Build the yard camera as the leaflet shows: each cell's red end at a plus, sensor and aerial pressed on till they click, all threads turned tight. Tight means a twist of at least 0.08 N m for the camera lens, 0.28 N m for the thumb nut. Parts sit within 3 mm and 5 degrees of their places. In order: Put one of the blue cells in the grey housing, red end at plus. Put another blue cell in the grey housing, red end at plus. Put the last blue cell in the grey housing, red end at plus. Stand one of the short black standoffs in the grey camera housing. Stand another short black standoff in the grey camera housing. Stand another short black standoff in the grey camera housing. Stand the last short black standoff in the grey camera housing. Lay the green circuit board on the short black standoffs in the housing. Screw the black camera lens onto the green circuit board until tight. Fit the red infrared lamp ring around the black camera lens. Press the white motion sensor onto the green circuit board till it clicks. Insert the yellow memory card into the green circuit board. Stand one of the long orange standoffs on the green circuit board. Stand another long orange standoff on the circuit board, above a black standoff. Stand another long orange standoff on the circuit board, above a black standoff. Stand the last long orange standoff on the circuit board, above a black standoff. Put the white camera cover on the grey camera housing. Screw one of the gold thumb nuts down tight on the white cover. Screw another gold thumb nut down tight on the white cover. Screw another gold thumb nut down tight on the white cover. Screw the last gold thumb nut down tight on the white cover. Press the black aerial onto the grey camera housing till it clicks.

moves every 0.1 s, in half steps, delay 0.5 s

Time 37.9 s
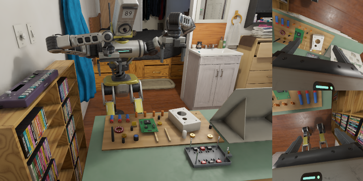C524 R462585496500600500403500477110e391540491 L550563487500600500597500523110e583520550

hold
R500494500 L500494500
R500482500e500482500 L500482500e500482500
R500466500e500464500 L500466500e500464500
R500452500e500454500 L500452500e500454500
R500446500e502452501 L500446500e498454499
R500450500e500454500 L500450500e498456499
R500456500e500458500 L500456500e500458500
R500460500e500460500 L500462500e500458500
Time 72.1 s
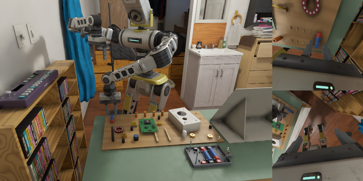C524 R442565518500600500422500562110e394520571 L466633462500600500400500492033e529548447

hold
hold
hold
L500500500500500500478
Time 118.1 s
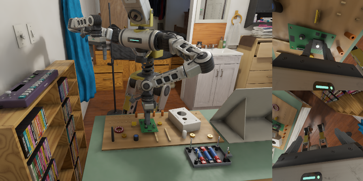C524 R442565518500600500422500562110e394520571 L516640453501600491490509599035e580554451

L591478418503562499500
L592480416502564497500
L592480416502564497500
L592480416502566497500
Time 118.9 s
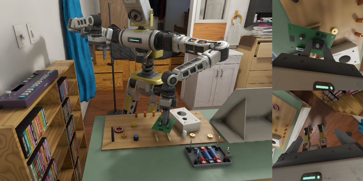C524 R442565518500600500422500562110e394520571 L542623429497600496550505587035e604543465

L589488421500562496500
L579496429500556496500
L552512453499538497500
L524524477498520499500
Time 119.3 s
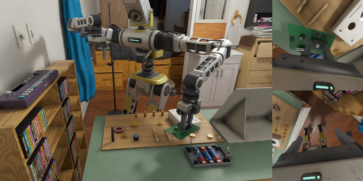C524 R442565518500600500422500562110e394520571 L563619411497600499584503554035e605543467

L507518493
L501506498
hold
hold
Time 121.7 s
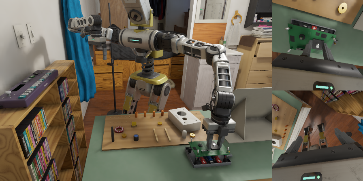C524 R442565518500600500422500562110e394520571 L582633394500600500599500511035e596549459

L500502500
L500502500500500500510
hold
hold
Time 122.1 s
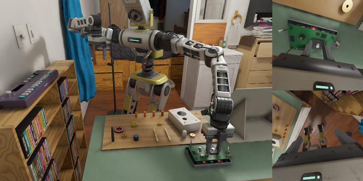C524 R442565518500600500422500562110e394520571 L582636394500600500599500511035e594550458

hold
hold
hold
L500484500
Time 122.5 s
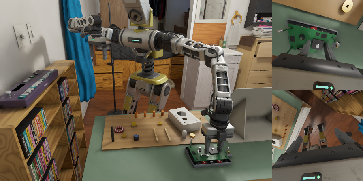C524 R442565518500600500422500562110e394520571 L582636394500600500599500510045e594550458

L499464502
L494438501499496502500
L485422505500488500500
L453436515500462500500
L419466526500436500500
L400492533500422500500
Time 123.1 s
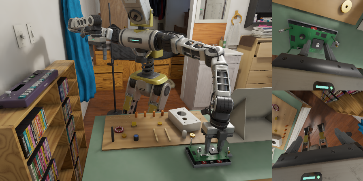C524 R442565518500600500422500562110e394520571 L582633394500600500599500511045e596549459

L392506535502418501500
L392512535502416501500
L394514536502414501500
L395514534500414500500e459506471
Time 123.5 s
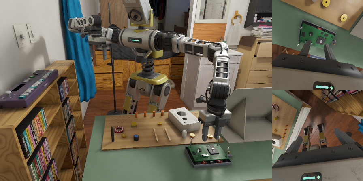C524 R442565518500600500422500562110e394520571 L575621396500600499595501530045e599545461

L395512534500416500500
L395510534500416500500
L394512536502414501497
L394514536499414502500
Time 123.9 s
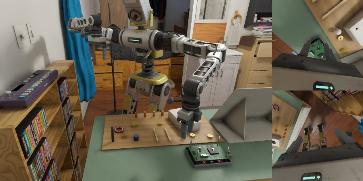C524 R442565518500600500422500562110e394520571 L550622404500600500555500583045e594547458

L395514534499416502500
L401516532500422500500
L411518528500430500500
L437522521499448502500e450510489
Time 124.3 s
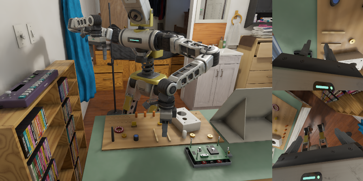C524 R442565518500600500422500562110e394520571 L527625412500600500496500600042e583549451

L466522512499470502500
L488514504500488500500
L496506502500496500500
hold
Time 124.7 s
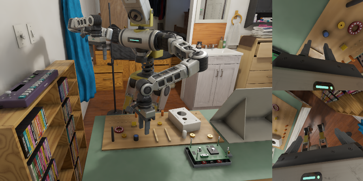C524 R442565518500600500422500562110e394520571 L505628419501600500442500582042e569553446

hold
hold
L499508497
L499518494
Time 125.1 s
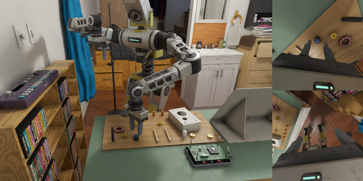C524 R442565518500600500422500562110e394520571 L501631420500600500431500573042e565554446

L499526497
L500528500
L500524500
L500520500
L500512500
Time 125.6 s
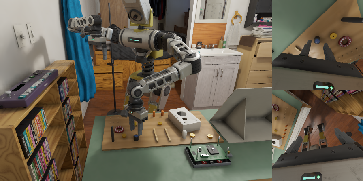C524 R442565518500600500422500562110e394520571 L501632420500600500431500573042e564555446

hold
hold
L500500500500500500475
hold
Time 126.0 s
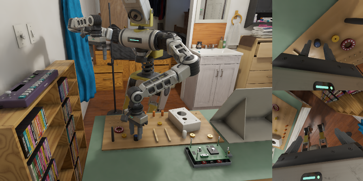C524 R442565518500600500422500562110e394520571 L501638420500600500431500573042e563557446

hold
hold
hold
L500500500500500500492
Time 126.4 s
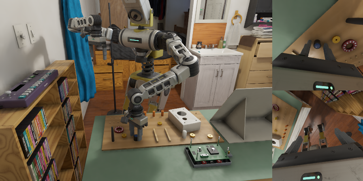C524 R442565518500600500422500562110e394520571 L501639420500600500431500573030e563558446

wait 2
L500484500
L504466498500496500500
L528446490500478500500
L557440482502456501500
L584450473502436501500
L599468468500424500500
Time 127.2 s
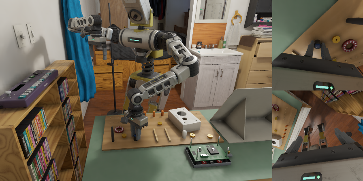C524 R442565518500600500422500562110e394520571 L501638420500600500432500573023e563557446

L606478468501418498500
L607482467501416498500
L608482465500416500500
L608482465500416500500
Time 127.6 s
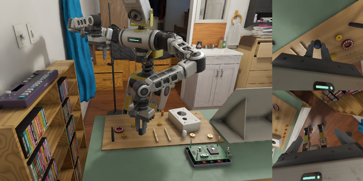C524 R442565518500600500422500562110e394520571 L512627416499600500413500549023e574552448

L608482465500416500500
L605482466501416498500
L605482466501416498500
L607482467498416499500
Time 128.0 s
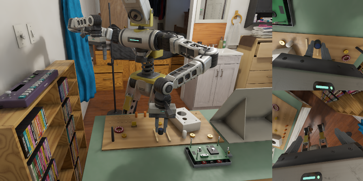C524 R442565518500600500422500562110e394520571 L535622409500600500401500490023e588548454

L607484467498416499500
L602490468500420500500
L579512473500436500500
L556536479498456499500
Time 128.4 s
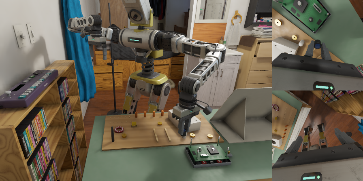C524 R442565518500600500422500562110e394520571 L558618402500600501426500433023e597546459

L530546491499478497500
L509540497
L500522500500500500500
hold
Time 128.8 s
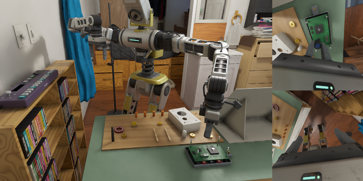C524 R442565518500600500422500562110e394520571 L579617395499600500474500403023e600545462

hold
hold
hold
hold
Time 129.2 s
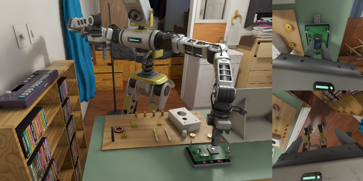C524 R442565518500600500422500562110e394520571 L582625394500600500484500401023e598547460

hold
L501516498
L503530499
L503528499
L500518500
hold
L500502500
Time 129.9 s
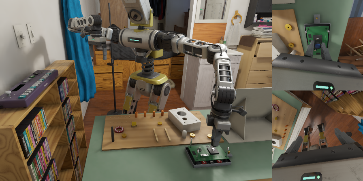C524 R442565518500600500422500562110e394520571 L583626394500600500484500401023e598547460

hold
hold
hold
L500500500500546500500
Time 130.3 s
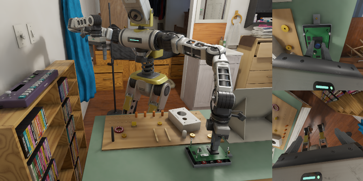C524 R442565518500600500422500562110e394520571 L583630394500600500484500401023e597549459

L500500500500592500500
L500500500500612500500e500494500
L500500500500614500500
L500500500500614500500
L500500500500612500500
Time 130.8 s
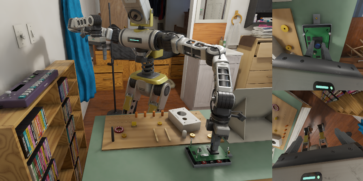C524 R442565518500600500422500562110e394520571 L583630394500600500472500404023e597549459

L500500500500612500500
L500500500500614500500
L500500500500614500500
L500500500500614500500
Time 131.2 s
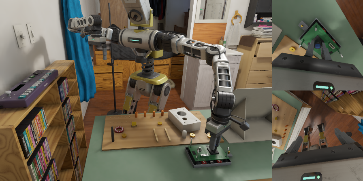C524 R442565518500600500422500562110e394520571 L583630394499600500410500457023e596548459

L500500500500614500500
L500500500500614500500
L500500500500612500500
L502500501500612500500
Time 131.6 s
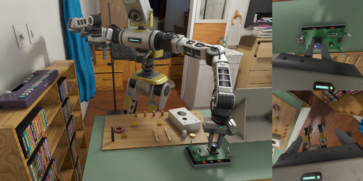C524 R442565518500600500422500562110e394520571 L582631394499600500408499538023e596549459

L502500501500614500500e500492500
L502500501500614500500
L500500500500614500500
L500500500500614500500
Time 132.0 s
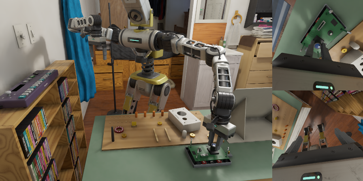C524 R442565518500600500422500562110e394520571 L582631394500600501466499594023e596549459

L500500500500614500500
L500500500500610500500
L500500500500590500500
L500500500500566500500
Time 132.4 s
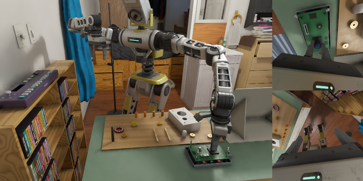C524 R442565518500600500422500562110e394520571 L582631394500600500548500588023e596549459

L500500500500538500500
L500500500500518500510
L500500500500508500508
hold
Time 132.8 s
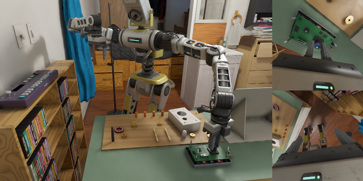C524 R442565518500600500422500562110e394520571 L582631394500600500596500529023e596549459

hold
hold
hold
L501498498500454500500
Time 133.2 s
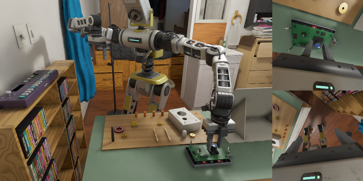C524 R442565518500600500422500562110e394520571 L582631394500600500599500510032e597549459

L501496498499406502500
L500498500499388502500
L500500500500388500500
L500500500500388500500
L500500500500388500500
L500500500500388500500
